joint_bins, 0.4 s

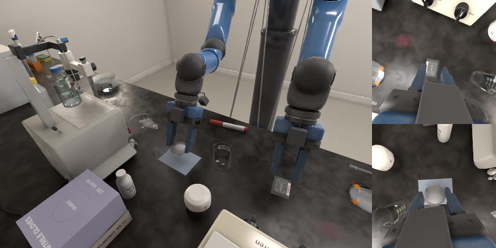R joints -21 57 50 -6 -82 13, 774 20 55, 43 6 -90, 12 -99 0, 54. L joints 7 41 84 -1 -102 2, 709 299 65, 38 7 -92, 17 -99 0, 38. Torso joints 606. Camera 1088 324 461, -60 -52 -60, -61 79 -7

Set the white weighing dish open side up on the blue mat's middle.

129 130 122 130 132 123 143 128 128 128 128 128 128 104 128
